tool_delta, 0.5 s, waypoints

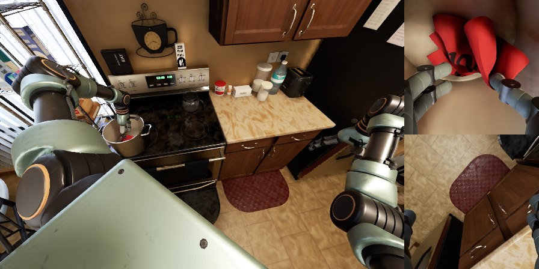R 535 480 293, 0 100 0, -83 0 56, 126, tips 0 -75 146, 12 74 147, -12 74 147. L -458 613 523, -24 96 -16, 17 -12 -98, 44, tips 0 30 146, 12 -31 147, -12 -31 147. Head 34 50. Camera 1645, 0 77 64, 100 0 0

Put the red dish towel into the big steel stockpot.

R500500500500500500500 L493502475495496500529t500515500i500485499m500487500
